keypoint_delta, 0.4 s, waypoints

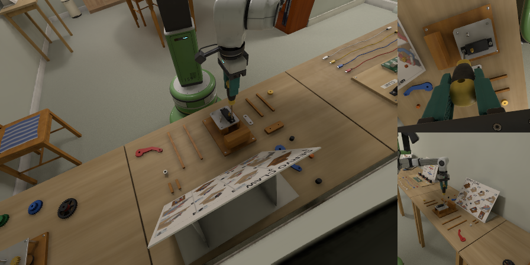R 45 409 458, -1 100 0, -31 0 95, 31. Base. Camera 648, -13 81 57, 99 15 0

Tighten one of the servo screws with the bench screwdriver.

R501501502460501517544501485 B500500500
